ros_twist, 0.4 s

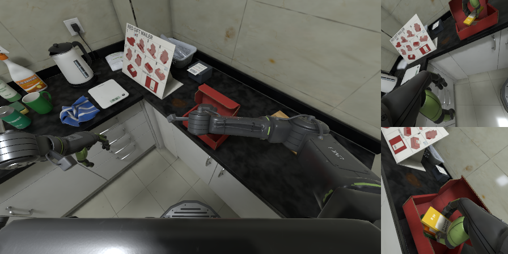R 489 -60 896, 17 -16 -97, 96 -18 20, 39, tips 16 20 124, 23 75 125, 7 74 125, -10 43 56, -22 42 51. L 307 335 928, -8 3 -100, -94 33 8, 57, tips 15 -11 124, 24 -83 125, 6 -83 125, -10 -40 66, -21 -39 60. Base. Head 0 55. Camera 94 3 1412, 57 0 -82, 0 -100 0

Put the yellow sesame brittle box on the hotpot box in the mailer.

right_twist: {linear: {x: 0.054, y: -0.042, z: -0.068}, angular: {x: 0.10, y: 0.11, z: -0.02}}
right_gripper: {position: 0.025}
right_thumb: {thumb_x: 0.000, thumb_y: 0.000, thumb_z: 0.000}
right_index: {index_x: 0.000, index_y: 0.000, index_z: 0.000}
right_middle: {middle_x: 0.000, middle_y: 0.000, middle_z: 0.000}
right_ring: {ring_x: 0.000, ring_y: 0.000, ring_z: 0.000}
right_little: {little_x: 0.000, little_y: 0.000, little_z: 0.000}
left_twist: {linear: {x: 0.000, y: -0.001, z: 0.001}, angular: {x: 0.00, y: 0.00, z: 0.00}}
left_gripper: {position: 0.058}
left_thumb: {thumb_x: 0.000, thumb_y: 0.000, thumb_z: 0.000}
left_index: {index_x: 0.000, index_y: 0.000, index_z: 0.000}
left_middle: {middle_x: 0.000, middle_y: 0.000, middle_z: 0.000}
left_ring: {ring_x: 0.000, ring_y: 0.000, ring_z: 0.000}
left_little: {little_x: 0.000, little_y: 0.000, little_z: 0.000}
cmd_vel: {linear: {x: 0.000, y: 0.000}, angular: {z: 0.000}}
head: {pan: 0.00, tilt: 0.00}
